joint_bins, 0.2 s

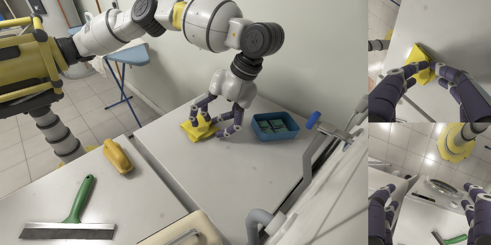R joints 111 33 -80 108 -67 104 140, 568 -163 964, 0 0 -100, -48 88 0, 202, tips 30 -117 235, 29 116 235, -29 116 235, -29 -116 235. L joints -59 146 34 37 -33 104 32, 805 643 897, -23 -24 -94, 73 60 -33, 0, tips 29 10 236, 29 -16 236, -29 -56 235, -29 41 235. Torso joints 401. Camera 1188 292 1396, -62 37 -69, 54 84 -4

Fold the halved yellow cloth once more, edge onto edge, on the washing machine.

128 128 128 128 128 128 128 255 128 128 128 128 128 128 128 128 128 128 128 128 126 128 145 134 102 130 129 0 128 128 128 128 128 128 128 128 128 128 128 128 127
